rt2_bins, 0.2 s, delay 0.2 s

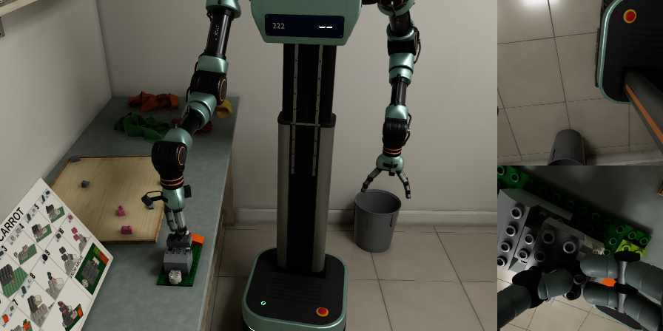R 552 -279 889, 3 1 -100, -81 -59 -3, 5, tips 0 -14 130, 12 9 131, -12 9 131. L 66 300 787, -1 0 -100, 0 -100 0, 126, tips 0 75 145, 12 -74 147, -12 -74 147. Base. Camera 1544 147 1681, -85 -19 -49, -21 98 -2

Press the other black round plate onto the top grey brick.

0 128 128 129 128 128 128 254 128 128 128 128 128 128 128 128 128 128 128 128 128 128 128 0 128 128 128 128 128 128 128 128 128 128 128 128
